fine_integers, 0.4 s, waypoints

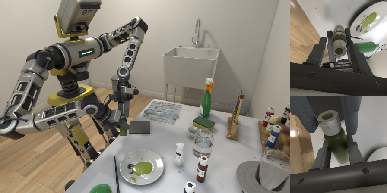R 419 -162 76, 31 56 -77, 93 -1 36, 29. L 402 -134 118, 28 -59 -76, 79 -30 53, 46. Camera 804 -710 556, -40 80 -44, 90 44 -2
41921,-16171,7647,-18862,-20898,-9924,2912,40223,-13386,11790,20875,12431,-797,4622

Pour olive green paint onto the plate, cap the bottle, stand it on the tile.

41919,-16214,7572,-18865,-20747,-10002,1960,39841,-12830,12726,20837,12498,-782,4622
